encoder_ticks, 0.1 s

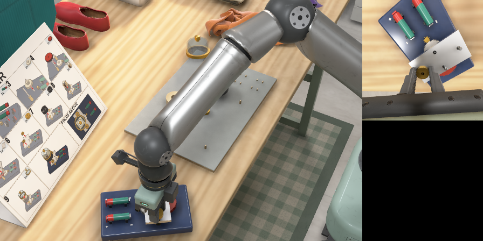R joints -12 50 46 89 -41 59 -116, 471 387 72, 0 0 -100, 11 -99 0, 24. Torso joints 514. Base. Camera 121 909 1027, 33 -60 -73, -87 -49 0
1908,2619,2573,3059,1587,2715,724,24,514,0,0,2048

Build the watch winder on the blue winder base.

1902,2614,2561,3059,1597,2710,769,0,514,0,0,2048
